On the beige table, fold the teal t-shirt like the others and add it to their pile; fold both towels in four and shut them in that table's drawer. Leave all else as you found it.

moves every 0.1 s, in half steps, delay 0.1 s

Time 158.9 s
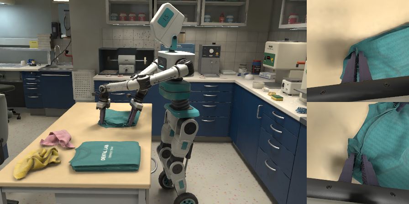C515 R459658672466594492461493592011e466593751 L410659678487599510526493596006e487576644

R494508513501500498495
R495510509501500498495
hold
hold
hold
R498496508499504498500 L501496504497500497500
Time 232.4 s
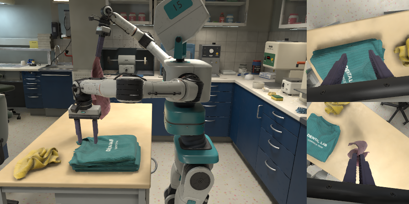C515 R417536635479597489456500590007e489512664 L428621512500599514400500503060e481545450

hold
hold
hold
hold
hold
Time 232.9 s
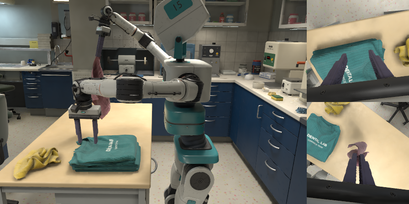C515 R417536635479597489456500590007e489512664 L428621512500599514400500503060e481545450

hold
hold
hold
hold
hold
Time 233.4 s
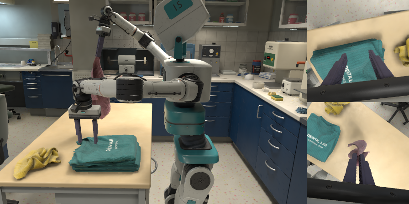C515 R417536635479597489456500590007e489512664 L428621512500599514400500503060e481545450

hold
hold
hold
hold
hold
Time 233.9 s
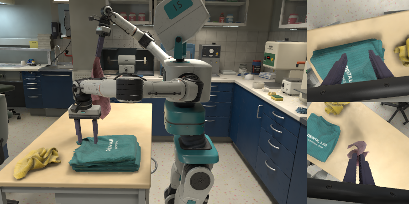C515 R417536635479597489456500590007e489512664 L428621512500599514400500503060e481545450

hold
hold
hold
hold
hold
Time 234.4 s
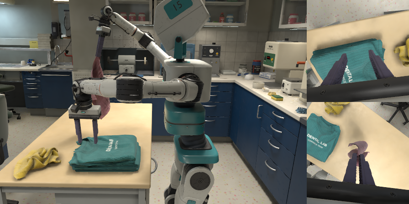C515 R417536635479597489456500590007e489512664 L428621512500599514400500503060e481545450

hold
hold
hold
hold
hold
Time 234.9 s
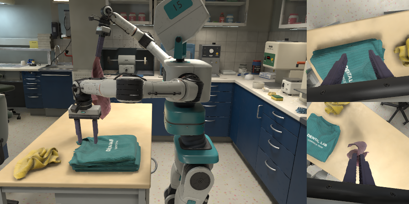C515 R417536635479597489456500590007e489512664 L428621512500599514400500503060e481545450

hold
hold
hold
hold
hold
